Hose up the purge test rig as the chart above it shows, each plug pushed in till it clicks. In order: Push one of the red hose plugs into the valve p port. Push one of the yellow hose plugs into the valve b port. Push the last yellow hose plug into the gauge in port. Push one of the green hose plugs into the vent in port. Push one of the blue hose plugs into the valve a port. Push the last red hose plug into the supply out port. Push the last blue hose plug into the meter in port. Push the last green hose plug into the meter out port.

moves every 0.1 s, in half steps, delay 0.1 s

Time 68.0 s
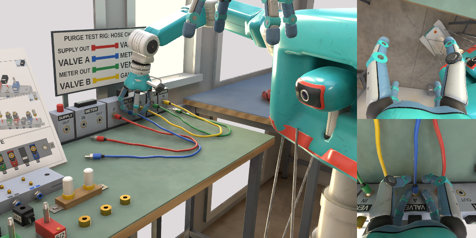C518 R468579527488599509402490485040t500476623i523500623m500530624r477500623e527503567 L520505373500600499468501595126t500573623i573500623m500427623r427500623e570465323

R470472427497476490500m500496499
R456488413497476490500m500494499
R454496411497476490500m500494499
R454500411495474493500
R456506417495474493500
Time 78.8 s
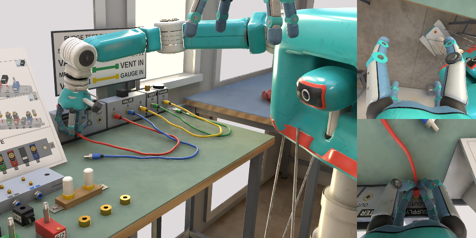C518 R431584484486598511401487490011t500490621i509500620m500514622r485500623e493523525 L521505372500600499468501595126t500573623i573500623m500427623r427500623e570465323

R491492511
R499492506i477500483m500471480
R499492504t500510493i484500489m500478486r523500485
Rt500498499i500500498m500494496r507500495
Rt500489502i511500502m500505500r495500500
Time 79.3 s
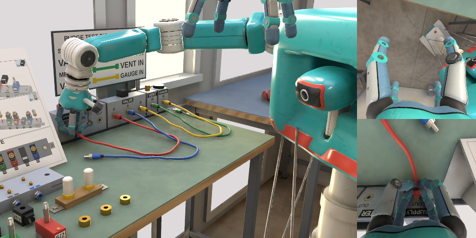C518 R432584484485598512401486490013t500489621i510500620m500516623r484500623e494522526 L520505372500600499468501595126t500573623i573500623m500427623r427500623e570465323

Rt500488503i513500503m500507501r494500501
Rt500490503i512500503m500507501r494500501
Rt500496501i506500502m500506501
Rr496500500
R501498504t500501499
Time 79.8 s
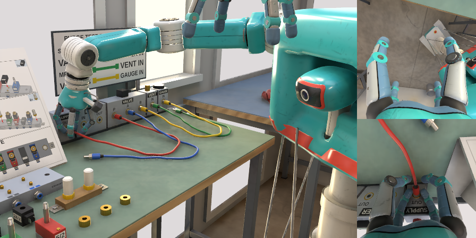C518 R431583484484598512402485490032t500477623i522500624m500522623r478500623e494522526 L520505372500600499468501595126t500573623i573500623m500427623r427500623e570465323

Rt500501500i499500500
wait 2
R511472494501482496500t500498500i502500500m500504500r495500500
R528448482501464490500
R553454462500450486500m500501500r498500500e504472512
R574478448500444484500m500499500r501500500
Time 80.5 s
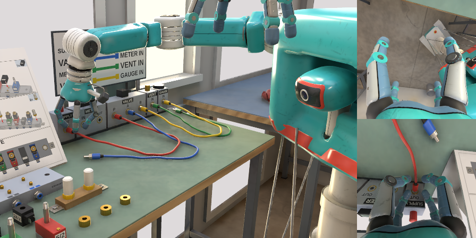C518 R437576480488599509406491468036t500476623i523500624m500526623r474500623e494518527 L520505372500600499468501595126t500573623i573500623m500427623r427500623e570465323

R583494440498442484500m500498500r502500500
R579504441496442486500r502500500
R562526453496444486500
R542546470494448489500
R520550485495460491500
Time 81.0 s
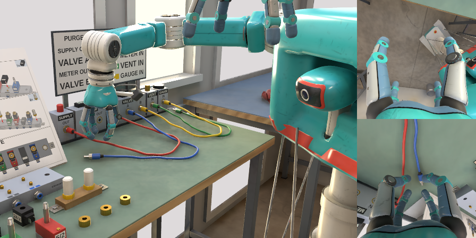C518 R455582466498600502434500425035t500476623i524500624m500524623r476500623e494521527 L520505372500600499468501595126t500573623i573500623m500427623r427500623e570465323

R507538495497472494500
R502520500498486498500
hold
R500498502500500500500
hold
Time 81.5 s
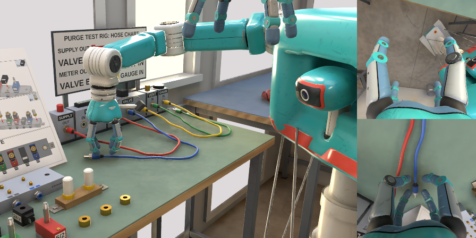C518 R456587466500600500445500417035t500476623i524500624m500524623r476500623e494524527 L520505373500600499468501595126t500573623i573500623m500427623r427500623e570465323

hold
R500502502
R498506502
R498508502
R500508502
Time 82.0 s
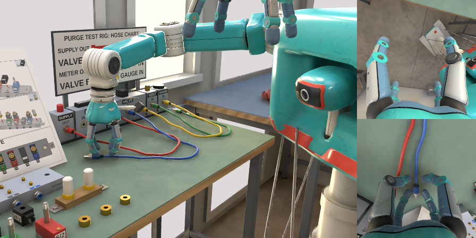C518 R455589466500600500445501417035t500476623i524500624m500524623r476500623e494525527 L520505372500600499468501595126t500573623i573500623m500427623r427500623e570465323

R500508502
R500508500
R502508500
R502508500
R502508502
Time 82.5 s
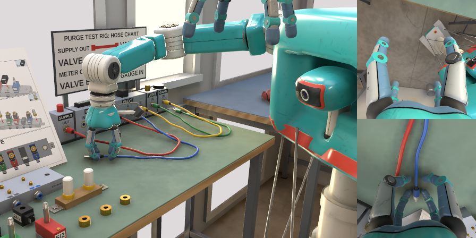C518 R455592466500600500445500417035t500476623i524500624m500524623r476500623e494527526 L520505372500600499468501595126t500573623i573500623m500427623r427500623e570465323

R502508502
R502496502
hold
hold
hold
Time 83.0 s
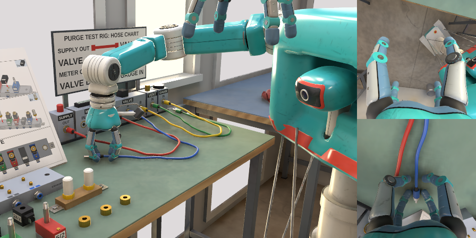C518 R456592466500600500445500417035t500476623i524500623m500524623r476500623e494527526 L520505372500600499468501595126t500573623i573500623m500427623r427500623e570465323

hold
R500498500
Rt500505500i494500500m500495500r505500500
Rt500512500i488500500m500488500r512500500
Rt500510500i490500500m500490500r510500500
Rt500507497i489500496m500489496r510500496
Rt500510493i482500489m500481489r518500489
Rt500519487i471500479m500467477r532500478
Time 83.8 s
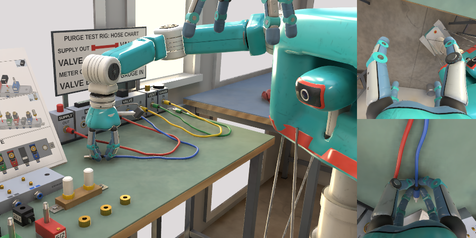C518 R455592466500600500445500417016t500487622i512500622m500517624r483500623e494527526 L520505372500600499468501595126t500573623i573500623m500427623r427500623e570465323

Rt500519488m500467477r532500478
Rm500468478
Rt500517489r531500479
R502496502
hold
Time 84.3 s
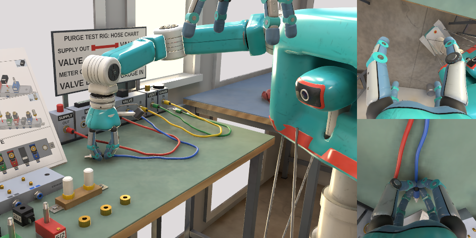C518 R455592466500600500445500417012t500490621i509500620m500515623r485500622e494527526 L520505372500600499468501595126t500573623i573500623m500427623r427500623e570465323

hold
hold
hold
hold
R502470500500512500500
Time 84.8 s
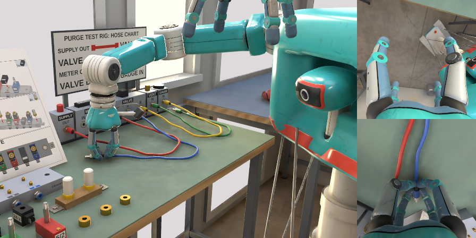C518 R455592466500600500445500417012t500490621i509500620m500515623r485500622e494527526 L520505372500600499468501595126t500573623i573500623m500427623r427500623e570465323

R500444502500528502500
R499428510501540504500
R499426522501548504500t500518489
R493448551500550502500
R486476577500550502500
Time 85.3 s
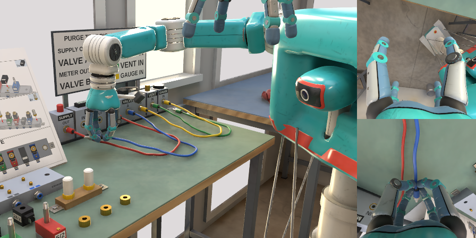C518 R455577470498600501421499439012t500490621i509500621m500515623r485500622e496520532 L520505372500600499468501595126t500573623i573500623m500427623r427500623e570465323

R481500585500550502500
R479508580501548504500i475500481
R476520562501540504500
R473530542501534504500e505506509
R475530526500526502500
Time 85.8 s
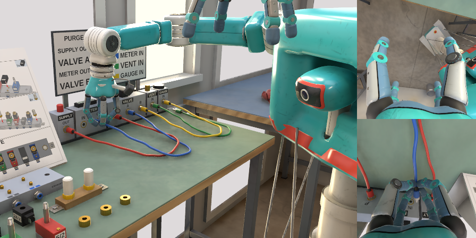C518 R449580489496600503403497477012t500490621i509500621m500515623r485500622e500520541 L520505373500600499468501595126t500573623i573500623m500427623r427500623e570465323

R482520517500518502500
R491510509500510500500
R498502502
hold
hold
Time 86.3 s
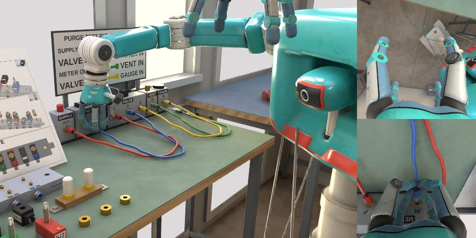C518 R445584492496600503401497489012t500490621i509500621m500515623r485500622e500521540 L520505372500600499468501595126t500573623i573500623m500427623r427500623e570465323

hold
hold
hold
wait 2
R498496502
R497498505498502500500
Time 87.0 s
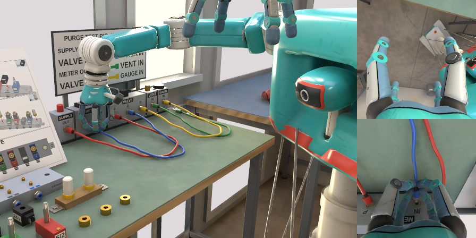C518 R445584492496600503401497488012t500489621i509500621m500515623r485500622e500521540 L520505372500600499468501595126t500573623i573500623m500427623r427500623e570465323

R495498505
R493498507
R491496507
R493496507502500502500
R493496509505500505500
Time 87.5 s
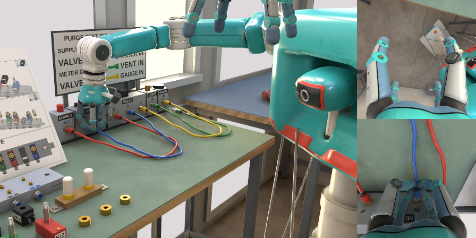C518 R443584493496600502401497489012t500489621i509500621m500515623r485500622e499521540 L520505372500600499468501595126t500573623i573500623m500427623r427500623e570465323

R491496509505500507500
R487496512505500509500
R487496512505500509500
R486494514
R484494516
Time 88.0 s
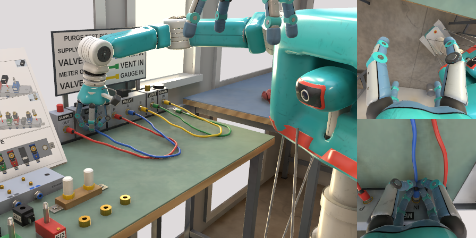C518 R442584494491599506401492488012t500489621i509500621m500515623r485500622e500521540 L520505372500600499468501595126t500573623i573500623m500427623r427500623e570465323

R480492519
R479492521
R480494517
R480494517
hold
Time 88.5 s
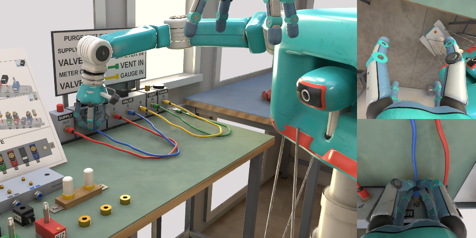C518 R441584495492599506401492488012t500489621i509500621m500515623r485500622e499521539 L521505372500600499468501595126t500573623i573500623m500427623r427500623e570465323

hold
R491494509
R499494504t500518488m500470478
R499494504t500512492i483500488m500477485r523500486
R499494504t500499499i499500498m500493495r507500496
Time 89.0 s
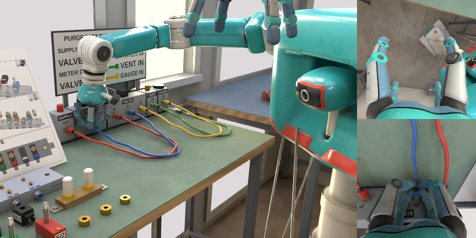C518 R441584495491599506401491489012t500489621i509500621m500515623r485500622e500521540 L520505372500600499468501595126t500573623i573500623m500427623r427500623e570465323

Rt500490502i511500502m500505500r495500501
Rt500489502i513500503m500506500r494500501
Rt500489502i513500502m500506500r494500500
Rt500496501i506500501m500506500r495500500
Ri501500500m500506500r496500500
